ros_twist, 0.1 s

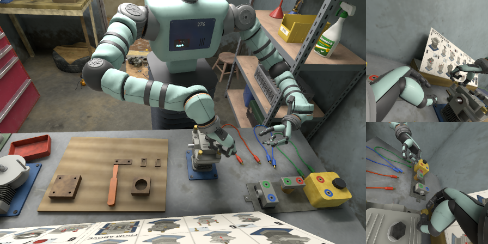R 560 -43 158, 0 -1 -100, 71 70 0, 9, tips 15 24 91, 14 55 92, 5 37 62. L 541 136 157, -20 -95 -26, -98 21 0, 12, tips 13 -22 104, 13 -56 105, 5 -37 62. Base. Camera 871 -292 678, -65 24 -72, 29 96 6

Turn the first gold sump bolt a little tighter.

right_twist: {linear: {x: 0.000, y: 0.000, z: 0.000}, angular: {x: 0.00, y: 0.00, z: 0.00}}
right_gripper: {position: 0.003}
right_thumb: {thumb_x: 0.000, thumb_y: 0.000, thumb_z: 0.000}
right_index: {index_x: 0.000, index_y: 0.000, index_z: 0.000}
right_middle: {middle_x: 0.000, middle_y: 0.000, middle_z: 0.000}
left_twist: {linear: {x: 0.000, y: 0.000, z: 0.000}, angular: {x: 0.00, y: 0.00, z: 0.00}}
left_gripper: {position: 0.012}
left_thumb: {thumb_x: 0.000, thumb_y: 0.000, thumb_z: 0.000}
left_index: {index_x: 0.000, index_y: 0.000, index_z: 0.000}
left_middle: {middle_x: 0.000, middle_y: 0.000, middle_z: 0.000}
cmd_vel: {linear: {x: 0.000, y: 0.000}, angular: {z: 0.00}}
